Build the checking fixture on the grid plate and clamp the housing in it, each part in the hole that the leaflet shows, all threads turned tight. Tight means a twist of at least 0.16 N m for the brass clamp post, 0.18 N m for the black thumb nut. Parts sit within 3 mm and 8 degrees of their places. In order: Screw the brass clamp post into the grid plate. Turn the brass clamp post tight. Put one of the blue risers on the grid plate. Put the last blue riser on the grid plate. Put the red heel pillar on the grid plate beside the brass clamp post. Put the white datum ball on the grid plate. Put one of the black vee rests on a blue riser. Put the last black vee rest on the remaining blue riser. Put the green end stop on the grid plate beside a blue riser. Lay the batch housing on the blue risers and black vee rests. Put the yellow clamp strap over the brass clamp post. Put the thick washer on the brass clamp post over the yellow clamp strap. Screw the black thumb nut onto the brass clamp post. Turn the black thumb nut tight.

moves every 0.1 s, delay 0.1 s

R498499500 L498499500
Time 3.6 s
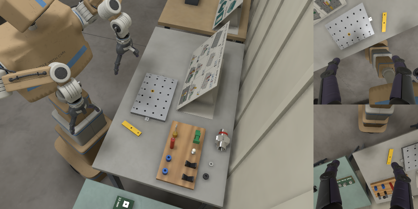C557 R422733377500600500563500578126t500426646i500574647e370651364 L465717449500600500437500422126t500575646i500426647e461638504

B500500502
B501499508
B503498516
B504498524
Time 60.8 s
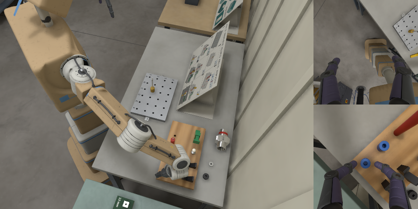C557 R513785338483594530588501548042t500470646i500529647e482683336 L431702537500600500555500416126t500575646i500426647e380630556

R498511501500500499500t500508498i500488497
R498506500t500504500i500495500
Rt500504500i500495500
Rt500503501i500497501
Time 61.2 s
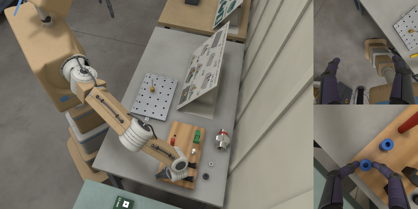C557 R513790338483594530588500548026t500478645i500521646e483686337 L431702537500600500555500416126t500575646i500426647e380630556

Rt500504500i500496500
Rt500508497i500487495
Rt500517493i500475489
R499497500t500518492i500472487
R498491500t500516493i500475489
R498485501t500517493i500475489
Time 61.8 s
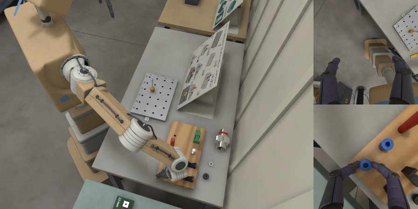C557 R513790338484594530588500548021t500481645i500518646e483686337 L431703537500600500555500416126t500575646i500426647e380630556

R498480502
R497477504t500516494
R492474515i500476490
R488471528500499501500
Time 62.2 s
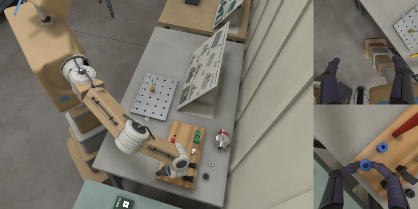C557 R512782339484594530588500548021t500481645i500518646e480682334 L431702537500600500555500416126t500575646i500426647e380630556

R484472543500497501500
R481477555500497501500
R481482562500497500500
R484486566501497500500
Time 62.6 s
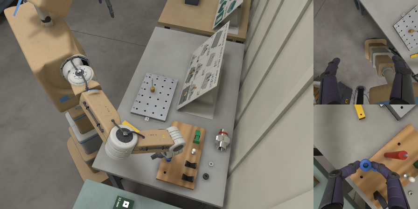C557 R506772358483594528586500551021t500481645i500518646e472680327 L431702537500600500555500416126t500575646i500426647e380630556

R487490567501496501500
R488493569501496501500
R491495569501496501500t500515494i500477490
R493497569502496501500
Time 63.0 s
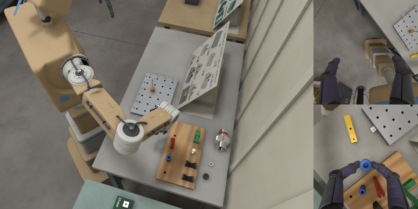C557 R501769386482595527583500556021t500481645i500518646e478679332 L431703537500600500555500416126t500575646i500426647e381630555

R495499570502495500500
R497500569501496500500
R499502569501496500500e537500557
R502503569501496500500e532502562
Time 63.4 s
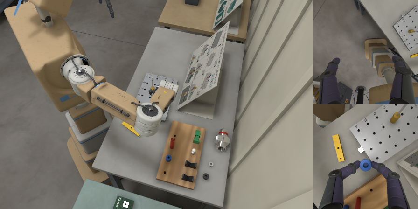C557 R500769415479594526579500561021t500481645i500518646e493679349 L431702537500600500555500416126t500575646i500426647e381630555

R506504568501496500500e525504565
R507506566501496500500
R510509565501496499500
R511511562501497499500
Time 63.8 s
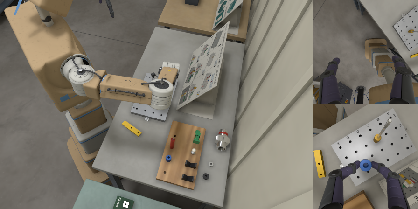C557 R503772444477594525575501566021t500481645i500518646e504680376 L431702537500600500555500416126t500575646i500426647e380630555

R513513559501498499500
R513515550500498499500
R512516539
R510516527501499499500
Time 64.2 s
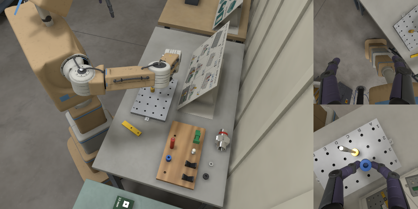C557 R508778467476594524573501569021t500481645i500518646e502686404 L431703537500600500555500416126t500575646i500426647e380630555

R507515516
R504511506
R501506501
hold
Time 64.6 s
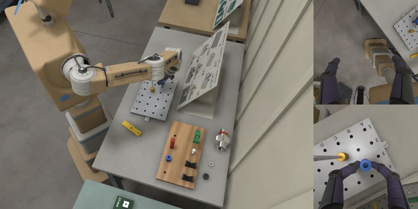C557 R511785474476594524572501569021t500481645i500518646e497691417 L431703537500600500555500416126t500575646i500426647e380630555

hold
R499498498500500499500
hold
hold
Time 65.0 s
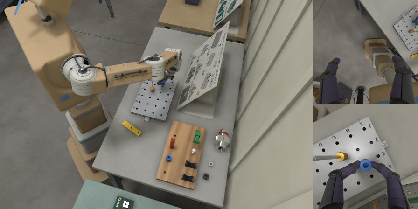C557 R511785474477594525572500569021t500481645i500518646e497691417 L431703537500600500555500416126t500575646i500426647e380630555

hold
hold
R498499497
R498499496
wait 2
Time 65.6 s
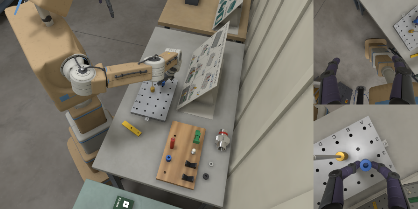C557 R511785473477594524572500569021t500481645i500518646e497691416 L431703537500600500555500416126t500575646i500426647e380630555

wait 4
R498501498
R498505498
R498506499
R498505499
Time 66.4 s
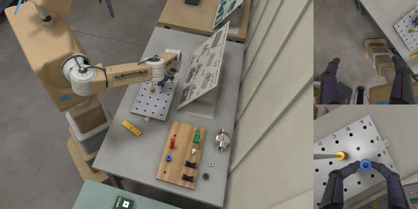C557 R511786473477594525572500569021t500481645i500518646e497692417 L431703537500600500555500416126t500575646i500426647e380630555

R498506499
R499506498
R499505498
R498504499
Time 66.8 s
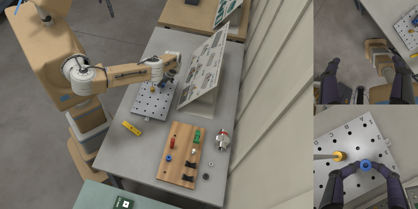C557 R511790473477594524572500569021t500481645i500518646e496694418 L431703537500600500555500416126t500575646i500426647e380630555

R498502499
hold
hold
Rt500512496i500482493
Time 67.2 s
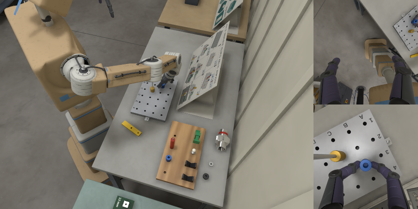C557 R511791473477594525572500569022t500480646i500519646e495696419 L431703537500600500555500416126t500575646i500426647e380630555

Rt500504499i500494498
Rt500499500i500501500
Rt500497500i500503500
Rt500495500i500505500
Rt500493500i500508500
Rt500495500
Ri500504500
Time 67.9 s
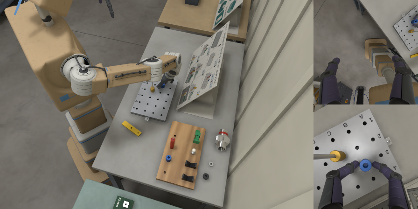C557 R511791473477594524572500569035t500473646i500525646e495696419 L431703537500600500555500416126t500575646i500426647e380630555

hold
hold
R498489498
R498478498t500498500i500502500
R500466495499501500500
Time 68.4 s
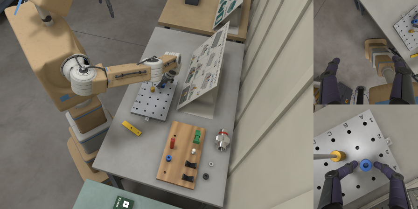C557 R511790473477594525572500569039t500472646i500527646e496695418 L431703537500600500555500416126t500575646i500426647e380630555

R503456490499502500500e513469485
R508449479498503500500
R511449468497504500500
R515453458496505500500
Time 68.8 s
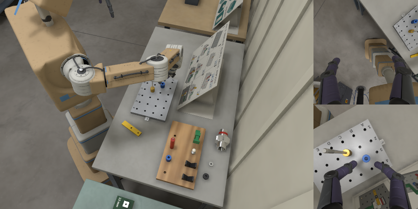C557 R513773469478595524574500567042t500470646i500529646e501683409 L431703537500600500555500416126t500575646i500426647e380630555

R516459451495506499500
R516466444494506499500
R514473441495506499500e499480464
R512479438495507499500
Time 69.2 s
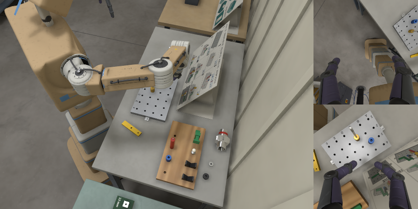C557 R521755447483597519580502560043t500470646i500529646e504669387 L431703537500600500555500416126t500575646i500426647e380630555

R509483436494508499500e494485460
R506488434494508499500e491487460
R504492434494508498500e489491460
R501497435494508498500
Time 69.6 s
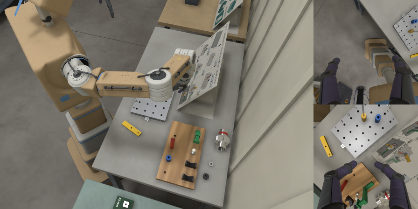C557 R526749423487598515586504551043t500470646i500529646e502665372 L431703537500600500555500416126t500575646i500426647e380630555

R498501434494508498500
R495506435494508497500
R493510437495508497500
R490516438495508497500
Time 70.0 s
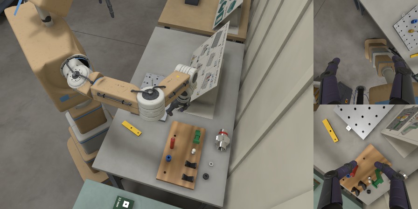C557 R526750395492599509591504541043t500470646i500529646e495666353 L431702537500600500555500416126t500575646i500426647e380630555

R487522441495507497500
R485529444495506497500
R485533451496505498500
R486537462497505498500
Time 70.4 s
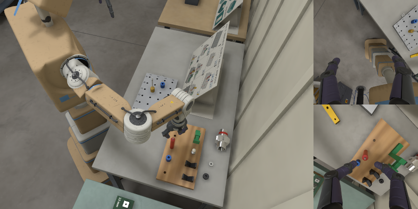C557 R522760370497600504595502531043t500470646i500529646e484674337 L431702537500600500555500416126t500575646i500426647e380630555

R487538471498504498500
R491534482498503498500
R494529490499502498500
R496521496
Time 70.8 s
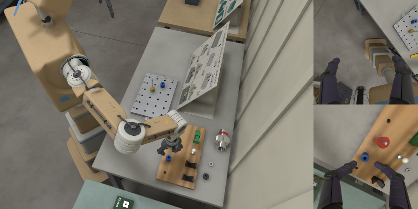C557 R518776356499600501597501525043t500470646i500529646e479679332 L431702537500600500555500416126t500575646i500426647e380630556

R498513499
R498505500
R498500500
hold
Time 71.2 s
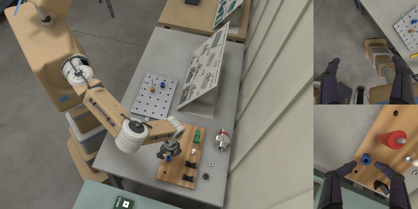C557 R517783355499600500597500524043t500470646i500529646e480680333 L431703537500600500555500416126t500575646i500426647e380630556

hold
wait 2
R500498502
R500498503
hold
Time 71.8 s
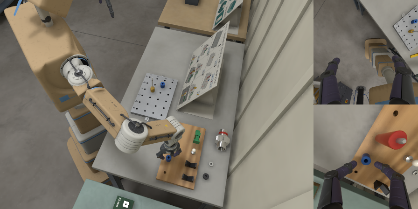C557 R517783355500600501597500524043t500470646i500529646e480680333 L431702537500600500555500416126t500575646i500426647e380630555

hold
hold
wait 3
R498505499499501500500
R498512499t500505500i500495500e505505506
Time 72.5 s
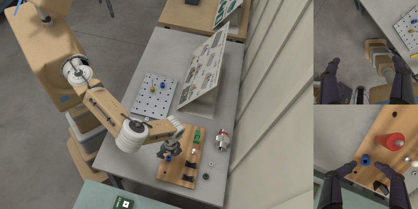C557 R517783356500600501597500524043t500470646i500529646e480680334 L431702537500600500555500416126t500575646i500426647e380630555

R497515499t500511500i500489500e506506507
R498513500t500511500i500489500e504506506
R499507501t500503499i500495499
Rt500511496i500483494
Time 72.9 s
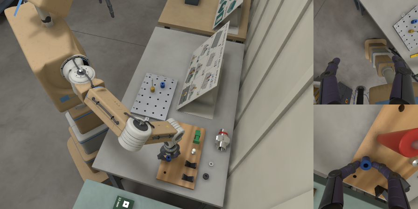C557 R517790355499600500597501523025t500479646i500521647e482682336 L431702537500600500555500416126t500575646i500426647e380630555

Rt500520491i500470486
Rt500525489i500466482
Ri500467483
Rt500521491i500470486
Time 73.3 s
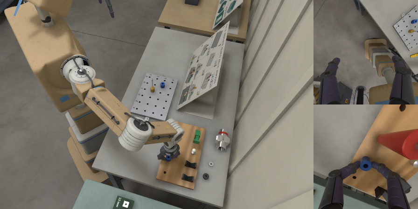C557 R517790355500600500597500523021t500481645i500519645e483682336 L431702537500600500555500416126t500575646i500426647e380630555

R498497500t500514495i500478492
R498491500t500508498i500487496
R499485500
R498481501
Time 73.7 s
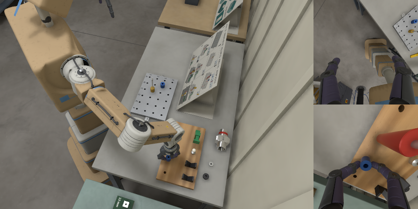C557 R517788355500600500597500523022t500480646i500519646e482682335 L431702537500600500555500416126t500575646i500426647e380630555

R497479502500499500500i500488496
R490473505499497500500i500487495
R482467510500495500500t500511496i500484494
R470465520500492500500t500513495i500482493
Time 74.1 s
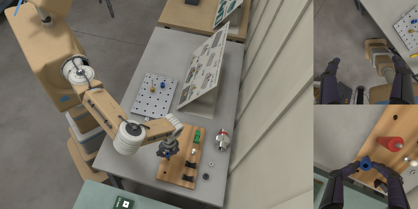C557 R515778357500600499597500526023t500480646i500519646e478680332 L431703537500600500555500416126t500575646i500426647e380630555

R460469529500489501500t500514494i500480492
R455475538499486501500t500516494i500478491
R456481544499484501500t500517493i500475489
R459487550500482501500
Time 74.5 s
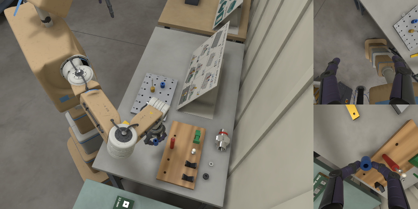C557 R499767370501600499591500542022t500481645i500519646e473679328 L431702537500600500555500416126t500575646i500426647e380630555

R463492555500481501500
R470497560500480502500e552492554 Le501500500
R478500564500480502500e555485571
R488503565500480501500e548483581
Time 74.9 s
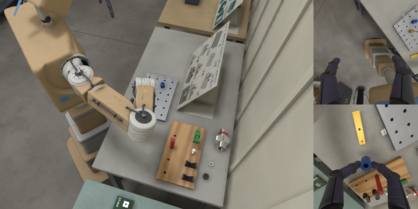C557 R485764393501600499575500566021t500481645i500519646e488677342 L431702537500600500555500416126t500575646i500426647e381630555

R496507565500480501500e534493580
R505510564501481501500e521500570
R512513562501481501500
R520515559501482501500
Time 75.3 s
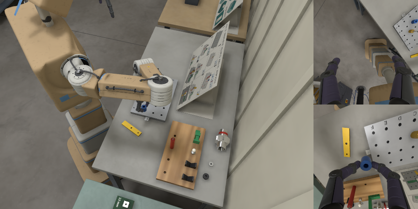C557 R486768420500600498554502584021t500481645i500519646e503674375 L431702537500600500555500416126t500575646i500426647e381630555

R525518555501484501500
R528519548501487500500
R527518538501490499500
R523518529501492499500
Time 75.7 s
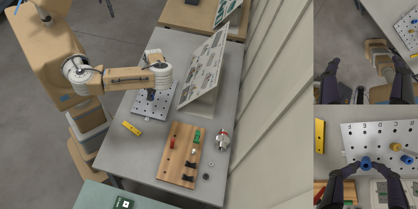C557 R496776441499600498535503594021t500481645i500519646e504678396 L431703537500600500555500416126t500575646i500426647e380630555

R518518520501494499500
R512515511
R505511505
R502506501t500516494i500476490
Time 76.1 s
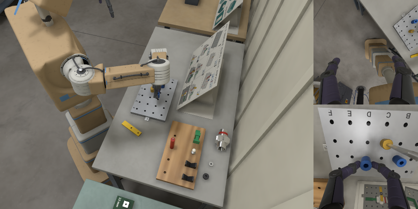C557 R503784449500600498528502596021t500481645i500519646e502684406 L431703537500600500555500416126t500575646i500426647e380630555

Rt500510496i500484494
Rt500506498i500490497
hold
R499498500
hold
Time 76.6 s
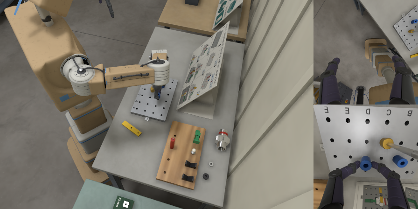C557 R504785449500600498528502596023t500480646i500519646e502684406 L431703537500600500555500416126t500575646i500426647e380630555

R498498499
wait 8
R499499499
hold
hold
hold
hold
hold
hold
R500501499501500501500
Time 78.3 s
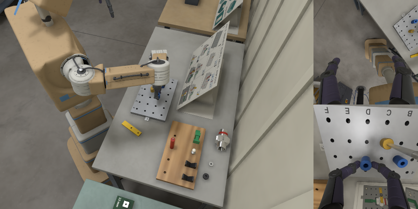C557 R504785449500600498528502596023t500480646i500519646e502684406 L431703537500600500555500416126t500575646i500426647e380630555

R500504498502500501500
R500506498
R499506499
R499506500
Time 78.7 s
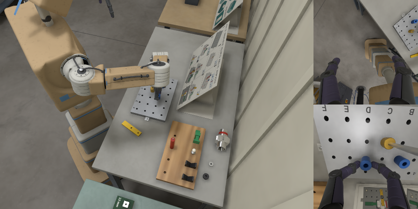C557 R504787449499600500528500596023t500480646i500519646e502686405 L431703537500600500555500416126t500575646i500426647e380630555

R499505500
R499505499
R499505499
R499503499
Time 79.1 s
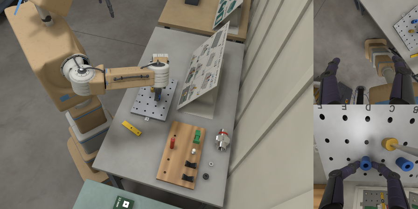C557 R504790449499600500528500596023t500480646i500519646e502688405 L431703537500600500555500416126t500575646i500426647e380630555

hold
Rt500509497i500487495
Rt500511496i500484494
Rt500509497i500487496
Rt500503499i500496499
Rt500499500i500501500
Rt500497500i500504500
Rt500495500i500505500
Rt500493500i500507500
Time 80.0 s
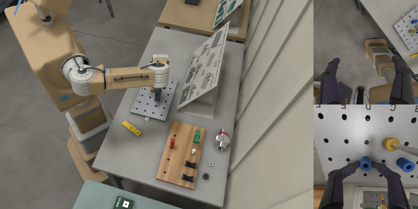C557 R504791449499600500528500596026t500479646i500521646e502688406 L431703537500600500555500416126t500575646i500426647e380630555

hold
Rt500497500i500503500
hold
hold
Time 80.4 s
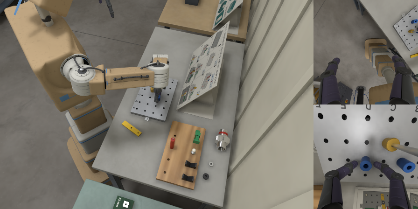C557 R504791449499600500528500596039t500472646i500527646e502689406 L431703537500600500555500416126t500575646i500426647e380630555

R499490499
R499480498
R500469493501502500500t500504499i500494499
R502462486502505501500t500499500i500500501
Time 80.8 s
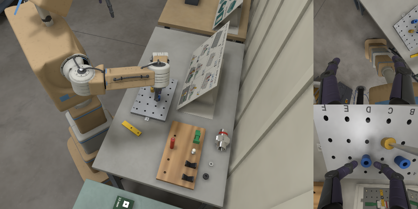C557 R504786449499600500529500596039t500472646i500527646e502686404 L431703537500600500555500416126t500575646i500426647e380630555

R506459472503508502500t500504500i500494499e507475462
R509460458504512503500t500500501i500501501e503475447 Le502501499
R510465449505515505500i500501500
R512470444505517506500
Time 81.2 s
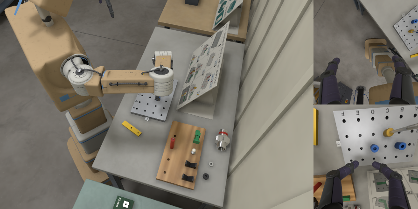C557 R507769436497600506542495591033t500474646i500524646e505676387 L431703537500600500555500416126t500575646i500426647e380630555

R513475441505519506500
R512479440506519507500
R512483440506519507500
R513487439505519507500
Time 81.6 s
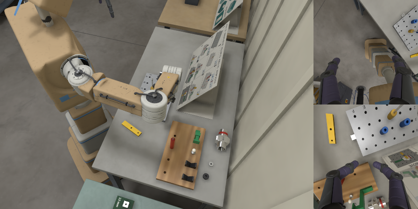C557 R513760411491598517565493576036t500474646i500526646e498673358 L431702537500600500555500416126t500575646i500426647e380630555

R513491440504518508500
R512495443503515508500
R511500447503513506500
R509504454502510505500
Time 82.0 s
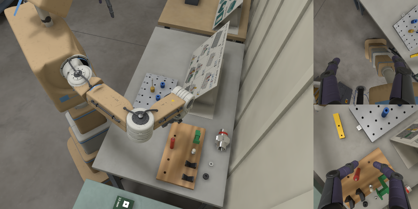C557 R519757386486595526582497557036t500474646i500526646e487675341 L431702537500600500555500416126t500575646i500426647e380630555

R506509464500507503500
R504512474500505502500
R502513485
R500510493
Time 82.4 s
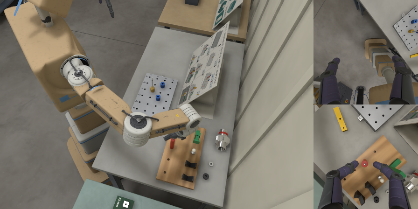C557 R522761372484594530588500548036t500474646i500526646e484677338 L431702537500600500555500416126t500575646i500426647e380630555

R499505498
hold
hold
hold
hold
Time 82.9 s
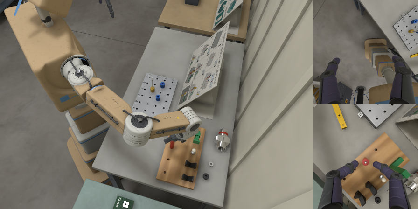C557 R522764371484594530588500548036t500474646i500526646e485678338 L431702537500600500555500416126t500575646i500426647e380630555

hold
R499498502
hold
R498498502
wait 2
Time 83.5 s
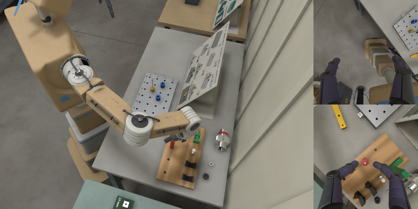C557 R523764372484594530587500548036t500474646i500526646e485677338 L431702537500600500555500416126t500575646i500426647e380630555

hold
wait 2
R498506500
R498514499500500501500
R498521499
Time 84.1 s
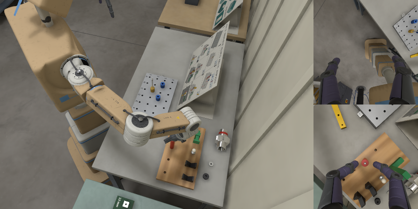C557 R522766372484594530588500548036t500474646i500526646e485678338 L431702537500600500555500416126t500575646i500426647e380630555

R498524500t500506500i500494500e508503508
R497520500t500512500i500488500
R498513500t500503499i500497499
R498507500t500511496i500484494
